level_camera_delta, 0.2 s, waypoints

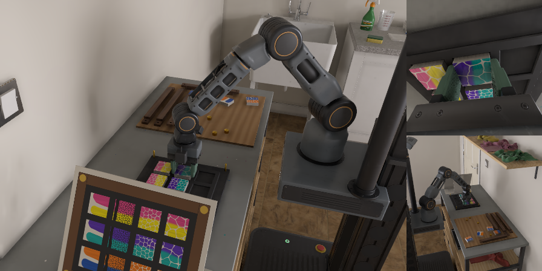R -33 704 898, 0 100 0, 97 0 -24, 51. Base. Camera 737, 2 54 84, 100 -4 0

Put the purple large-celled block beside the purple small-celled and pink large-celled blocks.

R500500500500500500515 B500500500
